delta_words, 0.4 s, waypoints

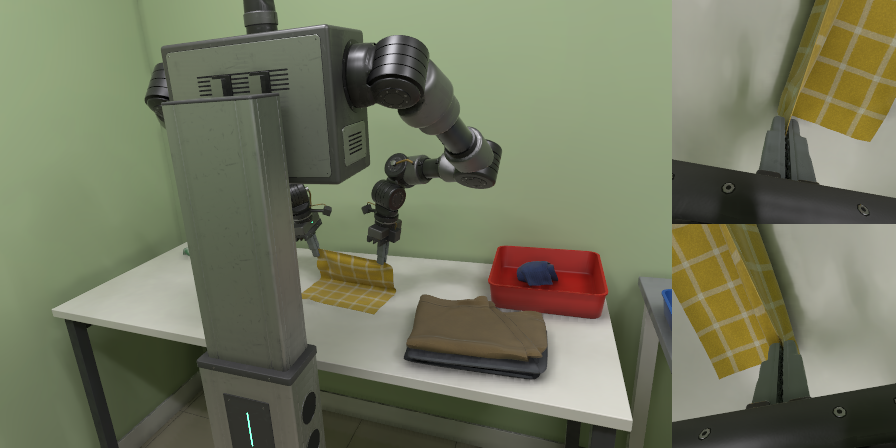R 95 525 1292, -12 98 16, 64 -4 77, 2. L -105 531 1408, 24 97 10, -41 19 -89, 2. Base. Camera 636, -2 30 95, 100 8 0

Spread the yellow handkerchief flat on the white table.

R right 9 up 1 away 14 tipaway 1 ccw 16 tipright 2 open 2 L right 8 up 1 away 17 tipnear 2 tipleft 1 close 1 B500500500
